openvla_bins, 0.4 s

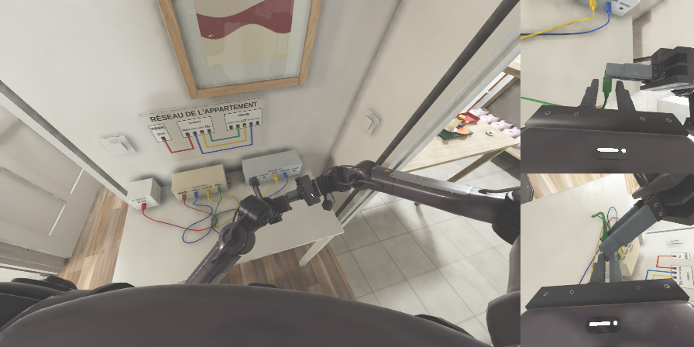R 85 96 641, -86 37 36, -51 -64 -57, 7. L 75 117 618, 43 11 90, 85 -38 -36, 30. Base. Head 5 52. Camera 739, 0 -61 -79

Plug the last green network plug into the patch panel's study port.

128 128 128 128 128 128 0 128 128 128 128 128 128 0 128 128 128 128 128
